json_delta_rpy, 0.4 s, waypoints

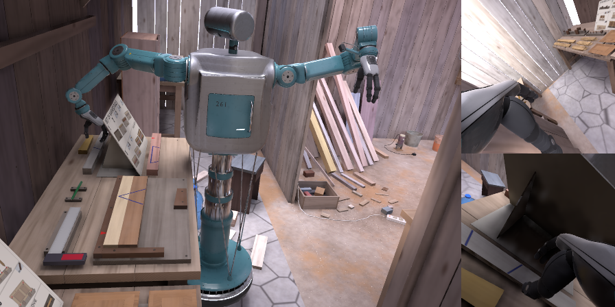R -88 -612 100, -6 -15 -99, 8 98 -16, 53, tips 15 13 124, 21 81 126, 4 81 125. L 387 435 500, 0 0 -100, -100 0 0, 96, tips 15 12 123, 21 -106 124, 4 -106 125. Base. Camera 1574 -245 788, -90 16 -41, 14 99 9

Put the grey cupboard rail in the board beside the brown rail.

{"right": {"position": {"x": -29.0, "y": 0.4, "z": -32.7}, "rotation": {"roll": 1.3, "pitch": 1.1, "yaw": 4.8}, "thumb": {"thumb_x": 0.1, "thumb_y": -0.2, "thumb_z": 0.0}, "index": {"index_x": 0.0, "index_y": -0.2, "index_z": 0.0}, "middle": {"middle_x": 0.0, "middle_y": -0.2, "middle_z": 0.0}}, "left": {"position": {"x": 0.2, "y": -0.1, "z": -0.1}, "rotation": {"roll": 0.1, "pitch": 0.0, "yaw": 0.0}}, "base": {"forward": 0.1, "left": 0.1, "turn_left": 0.0}}
